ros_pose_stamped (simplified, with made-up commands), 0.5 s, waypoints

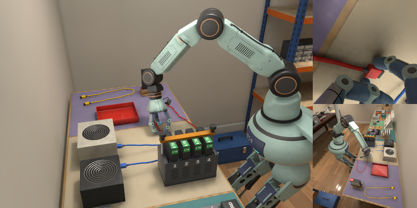R 453 -144 12, -4 36 -93, -11 92 37, 35, tips 0 28 102, 21 12 147, -21 12 147. Base. Camera 688 898 757, -18 -85 -49, -98 22 -2
pose: {position: {x: 0.4530, y: -0.1435, z: 0.0117}, orientation: {x: 0.060, y: -0.981, z: -0.186, w: 0.010}}
gripper: {position: 0.0355}
thumb: {thumb_x: 0.0000, thumb_y: 0.0283, thumb_z: 0.1023}
index: {index_x: 0.0214, index_y: 0.0120, index_z: 0.1470}
middle: {middle_x: -0.0211, middle_y: 0.0121, middle_z: 0.1470}
base: {forward: 0.0000, left: 0.0000, turn_left: 0.000}

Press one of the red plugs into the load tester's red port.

pose: {position: {x: 0.4529, y: -0.1445, z: 0.0113}, orientation: {x: 0.060, y: -0.981, z: -0.186, w: 0.010}}
gripper: {position: 0.0105}
thumb: {thumb_x: 0.0000, thumb_y: 0.0287, thumb_z: 0.1021}
index: {index_x: 0.0090, index_y: 0.0047, index_z: 0.1426}
middle: {middle_x: -0.0044, middle_y: 0.0021, middle_z: 0.1394}
